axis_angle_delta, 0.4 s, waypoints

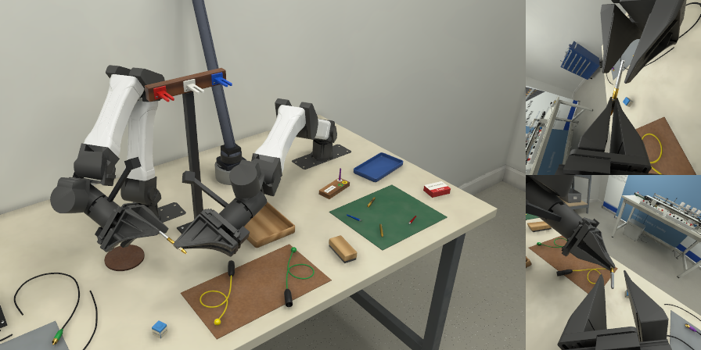R 337 -376 172, 86 37 -35, 51 -72 48, 34. L 376 -350 150, 19 -92 -33, -50 20 -84, 6. Camera 1185 -688 824, -71 48 -51, 56 83 -1

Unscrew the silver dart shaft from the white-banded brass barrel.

right position: 0.0 0.0 -0.1; rotation: 0.45 0.71 0.55 0.4; gripper: 2.5
left position: 0.0 0.0 0.0; rotation: 0.08 -0.99 0.13 0.1; gripper: 0.0
